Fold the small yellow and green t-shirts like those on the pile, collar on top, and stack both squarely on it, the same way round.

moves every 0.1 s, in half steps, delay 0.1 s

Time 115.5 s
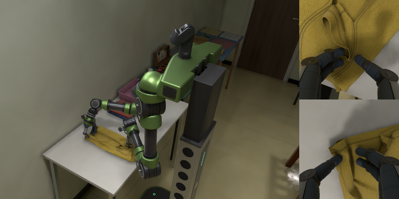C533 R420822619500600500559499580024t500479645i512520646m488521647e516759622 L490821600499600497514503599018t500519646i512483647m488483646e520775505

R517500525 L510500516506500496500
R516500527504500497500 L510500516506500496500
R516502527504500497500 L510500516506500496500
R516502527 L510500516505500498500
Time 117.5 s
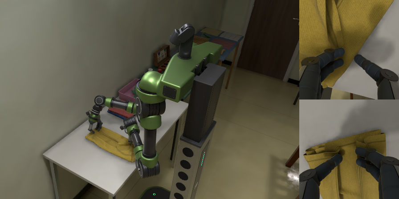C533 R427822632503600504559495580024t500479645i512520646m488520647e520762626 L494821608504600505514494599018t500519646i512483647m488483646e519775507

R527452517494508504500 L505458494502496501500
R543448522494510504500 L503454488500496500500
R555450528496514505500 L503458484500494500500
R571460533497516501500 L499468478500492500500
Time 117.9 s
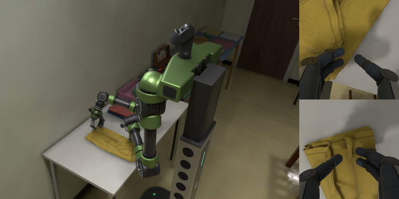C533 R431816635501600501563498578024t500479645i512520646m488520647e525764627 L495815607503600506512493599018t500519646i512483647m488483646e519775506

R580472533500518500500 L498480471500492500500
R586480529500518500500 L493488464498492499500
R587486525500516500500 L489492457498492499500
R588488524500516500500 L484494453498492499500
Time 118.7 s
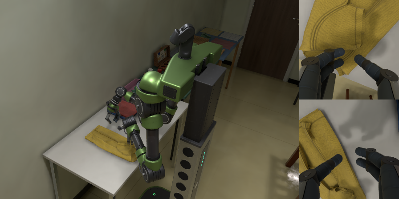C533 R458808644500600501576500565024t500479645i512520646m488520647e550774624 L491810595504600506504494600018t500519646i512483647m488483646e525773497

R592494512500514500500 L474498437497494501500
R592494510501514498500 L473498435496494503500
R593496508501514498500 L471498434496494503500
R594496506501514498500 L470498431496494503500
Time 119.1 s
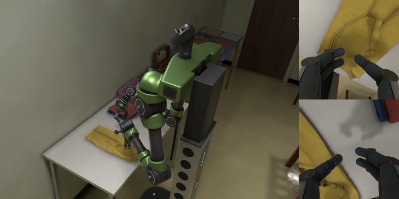C533 R473807646499600500582500558024t500479645i512520646m488520647e562776619 L487810584503600505500495600018t500519646i512483647m488483646e532770493

R593496504500512500500 L469498430497494501500
R593496504500512500500 L468498428496494503500
R593498504500512500500 L468498428
R593498504501512498500 L468500428496496503500
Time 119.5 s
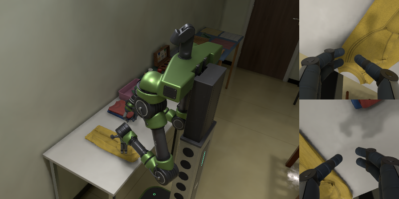C533 R489807647499600500586500551024t500479645i512520646m488520647e575776613 L481810572502600504497497600018t500519646i512483647m488483646e542768493

R592498501501512498500 L468500428496494503500
R584498499501512498500 L470500433
R575500500500510500500 L473500439497496501500
R560500499500508500500 L478500452497496501500
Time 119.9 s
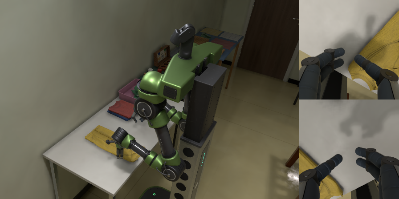C533 R504807648500600501589500545024t500479645i512520646m488520647e585774604 L476810560501600502494498600018t500519646i512483647m488483646e551766500

R545500499 L482500463
R527500499
hold
hold
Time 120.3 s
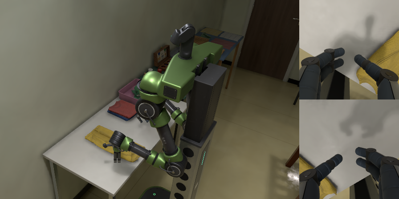C533 R513807648499600500591500542024t500479645i512520646m488520647e589772597 L473810554500600501492499600018t500519646i512483647m488483646e554766506

L499500497
hold
hold
hold
R501498489t500497500i500503500m500503500 L504498502t500506500i500493500m500494500
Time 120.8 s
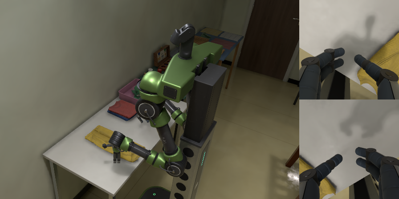C533 R513807648500600501591500542024t500479645i512520646m488520647e589772597 L472810553500600501492499600018t500519646i512483647m488483646e554766507

R500498480 L509498504500498500500
R503500464i500503500 L515500507500496500500
R503500451497498501500 L520500509500494500500i500498500
R505502438 L525500512502492501500
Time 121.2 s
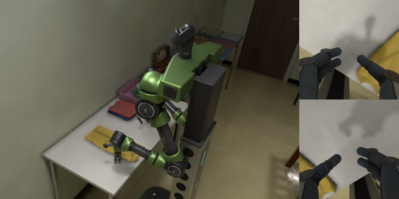C533 R513807644500600501591500542030t500476645i512523646m488523647e591772596 L474810554500600501491499600030t500524646i512477647m488477646e555766505

R504502429499496502500 L531502514502490501500
R504502425499496502500 L532502517502490501500
R503504422498496504500 L532502517502492501500
R503506422 L532504517502492501500
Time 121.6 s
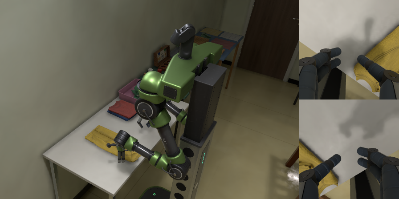C533 R514807632499600500590501544030t500476645i512523646m488523647e601769596 L479810556500600502485498599030t500525646i512477647m488477646e557763499

R503508422498496504500 L532504517502492501500
R501508421 L532506517502490501500
R501510423497496501500 L531508519502490501500
R500514425 L530510521502492501500
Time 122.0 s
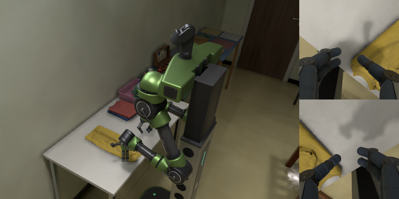C533 R514808619498600499589502546030t500476645i512524646m488523647e612765601 L484811559499600502480498598030t500525646i512477647m488477646e556760490

R500518425497498501500 L529512522502494501500
R498522424498498504500 L528514524503494499500
R496526428 L528520526503494499500
R495534431499498502500 L525528527
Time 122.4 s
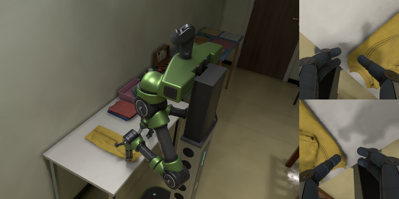C533 R514811606497600498588503547030t500476645i512524646m488523647e617764614 L489813563499600503476497597030t500525646i512477647m488477646e551759480

R493540439 L521536525
R492548455 L515542520
R493550468 L510546516
R496544480 L506540511
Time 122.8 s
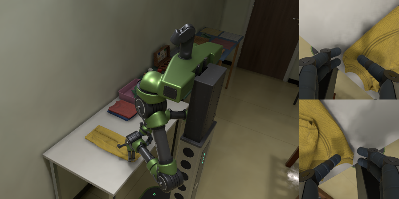C533 R513818597497600498588504547030t500476645i512524646m488523647e614764626 L492819567499600504475496597030t500525646i512477647m488477646e543759475

R499534488 L504532506
R501522494 L503518504
hold
hold
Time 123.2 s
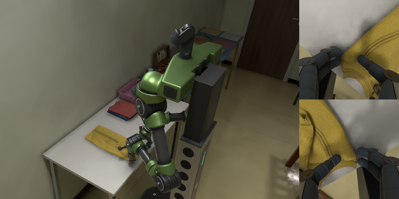C533 R513824595497600498588504547030t500476645i512524646m488523647e613765628 L493824568499600504475496597030t500525646i512477647m488477646e540760475

hold
L500500500
hold
hold
hold
L499502502
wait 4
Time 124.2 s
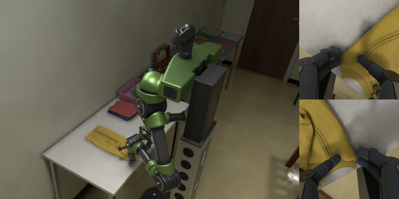C533 R513824595496600498588504547030t500476645i512524646m488523647e613765628 L493825568499600504475496597030t500524646i512477647m488477646e540760475

hold
R500502500 L500502500
R500504500 L500504500
R500506500
R498508499 L500504500
R500508500
R500506500
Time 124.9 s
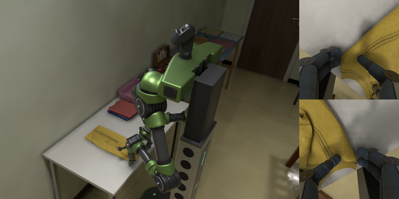C533 R513825595496600498588504547030t500476645i512524646m488523647e613765628 L493825568499600504475496597030t500524646i512477647m488477646e540760475

hold
Rt500498501 L500502500
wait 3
Rt500497501 L500502500t500501500
R500506500 L500504500
hold
hold
R502504501
Rt500496501 L498504499
hold
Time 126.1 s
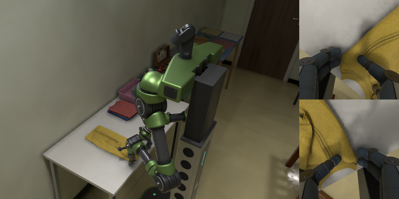C533 R512825595496600498588505547030t500476645i512524646m488523647e613765628 L493825568499600504475496597030t500524645i512477647m488477646e540760475

hold
L500504500
Lt500501501
hold
Rt500500501i500498500m500498500 Lt500499501i500503500m500502500
Rt500504500i500495500m500495500 Lt500496500i500505500m500504500
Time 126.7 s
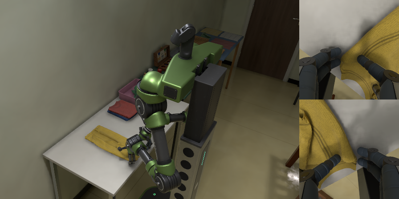C533 R513825595496600498588505547031t500475645i512523646m488523647e613765628 L492825569499600504475496597030t500524645i512477647m488477646e540760475

Rt500504500 Lt500495500i500505500m500504500
Rt500505500i500495500m500495500 Lt500495500i500505500m500505500
Rt500505500i500495500m500495500 Lt500495500i500505500m500505500
Ri500495500m500495500 Lt500495500i500505500m500505500
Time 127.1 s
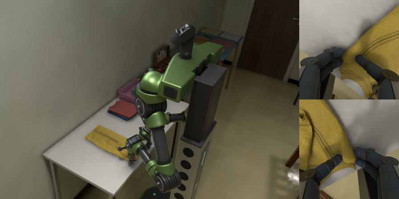C533 R512825595496600498588505547021t500479645i512518647m488518647e613765628 L492825569499600505475495597021t500520645i512483647m488482646e540760475

R502506501t500505500i500495500m500495500 Lt500495500i500505500m500505500
Rt500502500i500495500m500495500 Lt500495500i500506500m500505500
Rt500499500i500495500m500495500 Lt500501500i500506500m500505500
Rt500499500i500495500m500495500 Li500506500m500505500
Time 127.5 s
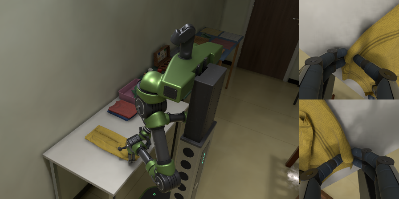C533 R512825595496600498588505547014t500481646i512512647m488513647e613765628 L492825569499600505475495597011t500516646i512489647m488487647e540760475

Ri500495500m500494500 Li500506500m500505500
Ri500495500m500494500 Li500506499m500505500
Ri500495500m500494499 Li500506500m500505500
Ri500495500m500494499 Li500506500m500506500
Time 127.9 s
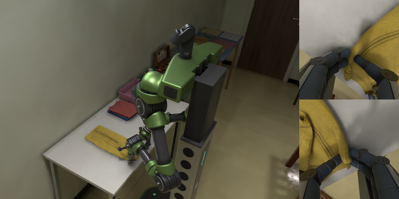C533 R512825595496600498588505547009t500481645i512507647m488507647e613765628 L493825569499600504475495597007t500518645i512495647m488492647e540760475

Ri500494499m500494499 Lm500506500
Rt500503499i500497499m500497499 Lt500499500i500503499m500503499
Rt500512496i500492496m500492496 Lt500489496i500509495m500509495
Rt500521491i500486492m500486492 Lt500481492i500515491m500514492
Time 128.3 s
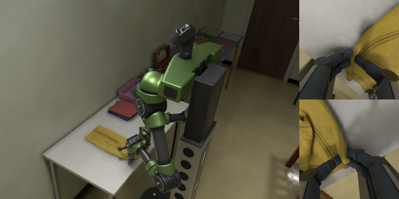C533 R512825595496600498588505547003t500481645i512502646m488502646e613765628 L493825569499600504475496597003t500518645i512499647m488497647e540760475

Rt500522490i500485491m500485491 Lt500477490i500518490m500516491
Lt500478490
R502504501m500488493
R502506501
L501506498
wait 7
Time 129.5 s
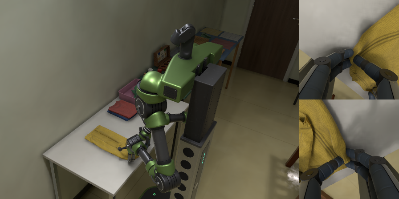C533 R512826595496600498588505547000t500486643i512501645m488498644e612765628 L493826569499600505475495597000t500515644i512500646m488499645e540760475

R501498503 L499498497497500501500
R501488503 L498488499
R496474503502500496500 L495474502
R493460506504500497500 L493462506497498501500
R486448507504502497500 L488450507496498500500
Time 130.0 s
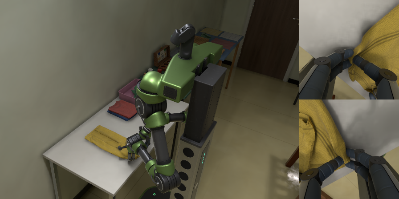C533 R512823595497600498588503547000t500486643i512501645m488498644e612765628 L492823569499600503475496597000t500514644i512500646m488499645e540760475

R482440509504502495500 L485444508494498499500
R478436514503502495500 L482440511
R475436517503502495500 L478440514496498498500
R471440520500504496500 L473442516495496496500
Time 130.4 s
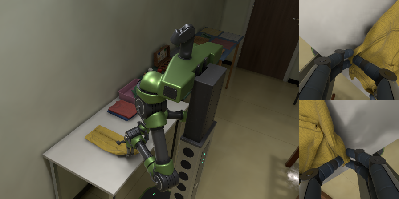C533 R509813597499600500589501547000t500486643i512501645m488498644e609767626 L490814570499600501474499597000t500514644i512500646m488499645e539762478

R468442521498504495500 L469446519495496496500
R462446524498506495500 L466448522495496496500
R459450527496506494500 L462452524495496496500
R455456530496508494500 L458456524496496494500
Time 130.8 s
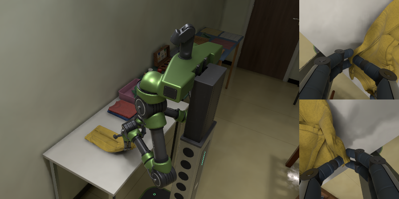C533 R504804600502600499590498544000t500486643i512501645m488498644e602771621 L484805573501600498472502596000t500514644i512500646m488499645e537767487

R453458531497508492500 L455462525494496493500
R450462532497508492500 L453466529495496491500
R447466533497508492500 L451468530494494493500
R447472537497508492500 L450472532494494493500
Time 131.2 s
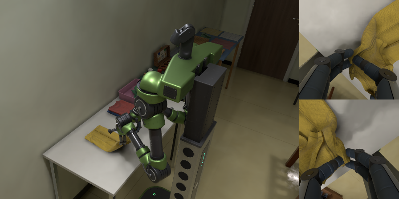C533 R496797605506600497592495540000t500486643i512501645m488498644e589774616 L477799578506600496470506595000t500514644i512500646m488499645e531772499

R447474537495508491500 L448474531494494493500
R446476536495508491500 L450476532495494491500
R446478536497508492500 L448478531495494491500
R446480536497508492500 L448480531494494493500
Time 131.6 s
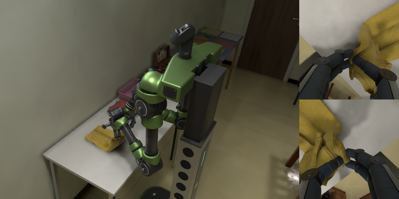C533 R486793612511599494593492536000t500486643i512501645m488498644e574776615 L468794583511599493466510594000t500514644i512500646m488499645e521776512

R445482538497510492500 L448484531494496493500
R443486537498510490500 L448488531494496493500
R441492537498510490500 L447492533494494493500
R441496537498508490500 L445496532494494493500
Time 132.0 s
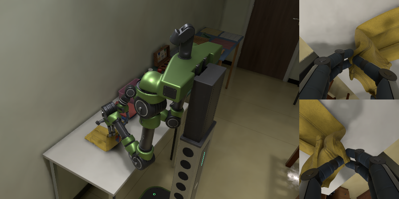C533 R477790618516598491594487531000t500486643i512501645m488498644e560776617 L459792588515598490465515592000t500514644i512500646m488499645e511776523

R442500535495508491500 L445500532494494493500
R442504535497508492500 L447502533494494493500
R442506535497510492500 L447506533494494493500
R442508535498510490500 L447508533493494492500
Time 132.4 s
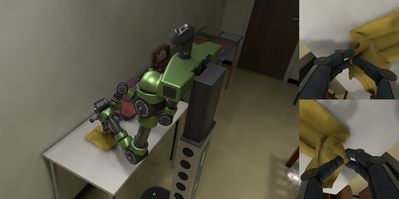C533 R466791624522597488595482527000t500486643i512501645m488498644e548774620 L450792594521597487462520590000t500514644i512500646m488499645e502775532

R442510535498510490500 L446510530493494492500
R442512535498508490500 L446510530494494493500
R442516535497508492500 L448512531494494493500
R445520534497508492500 L448516531494496493500
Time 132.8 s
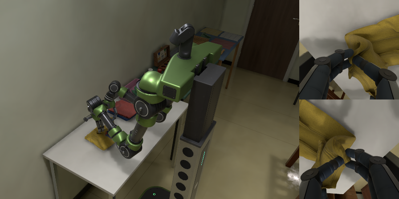C533 R456793630527595485595477522000t500486643i512501645m488498644e537770623 L441794599526595484460525588000t500513644i512500646m488499645e493772539

R447524533499508493500 L451520530494496495500
R448528531499508493500 L452526528494496495500
R451532530499508493500 L454530527495494496500
R453538529499508493500 L457536526495494496500
